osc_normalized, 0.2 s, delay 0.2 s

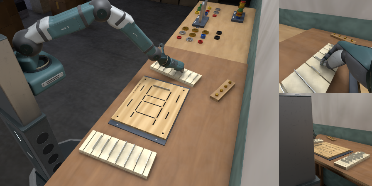R 664 -440 39, 57 13 -81, 24 -97 1, 0, tips 15 39 124, 17 52 126, 7 43 72. Base. Camera -307 -861 769, 60 44 -66, 59 -81 0

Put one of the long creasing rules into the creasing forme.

[-0.132, 0.030, 0.128, -0.001, -0.002, -0.015, 1.00, 0.000, 0.000, 0.000, 0.000, 0.000, 0.000, 0.000, 0.001, -0.010, 0.000, 0.000, 0.000]
